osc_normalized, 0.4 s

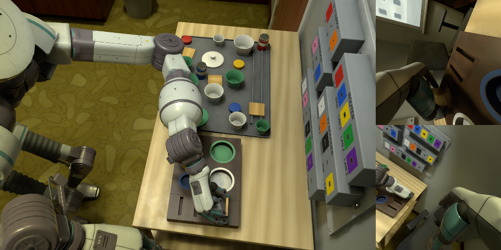R 576 -395 321, 0 0 -100, 100 0 0, 119, tips 21 -14 152, 30 130 154, 6 130 155. L 798 -181 56, 71 0 -71, -1 100 -1, 35, tips 22 -20 153, 21 -95 155, 8 -56 78. Base. Camera 727 -524 1060, -7 54 -84, 99 12 -1

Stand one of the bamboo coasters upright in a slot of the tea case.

[0.000, 0.000, 0.000, 0.000, 0.000, 0.000, -1.00, 0.000, 0.000, 0.000, 0.000, 0.000, 0.000, 0.000, 0.000, 0.000, 0.000, 0.000, 0.000, 0.000, 0.000, 0.000, 0.22, -0.005, 0.087, 0.004, -0.005, -0.094, 0.004, 0.000, 0.003, 0.040, 0.000, 0.000, 0.000]
